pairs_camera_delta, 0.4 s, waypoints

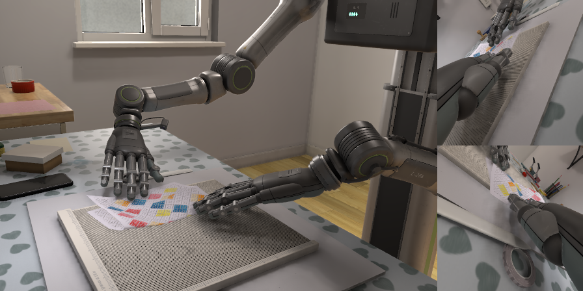R -201 116 888, -10 99 2, 30 5 -95, 35, tips 66 124 88, 32 171 115, 5 182 121, -21 172 116, -47 144 104. L 78 168 732, -26 92 29, 95 30 -11, 35, tips 66 -124 89, 32 -170 115, 5 -183 121, -21 -173 115, -48 -147 101. Camera 1106, 3 -95 -30

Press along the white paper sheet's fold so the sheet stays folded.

R: position x=-1 y=+4 z=+2 rotation rx=+1.3 ry=+0.0 rz=+0.5 grip=-3 thumb thumb_x=+0 thumb_y=+0 thumb_z=+0 index index_x=+1 index_y=-6 index_z=+5 middle middle_x=+0 middle_y=+0 middle_z=+1 ring ring_x=+0 ring_y=+0 ring_z=+0 little little_x=+0 little_y=+2 little_z=-3 | L: position x=+1 y=+13 z=+1 grip=-1 thumb thumb_x=+0 thumb_y=+0 thumb_z=+0 index index_x=+0 index_y=+0 index_z=+0 middle middle_x=+0 middle_y=+0 middle_z=+1 ring ring_x=+0 ring_y=+1 ring_z=+1 little little_x=+0 little_y=+1 little_z=+0
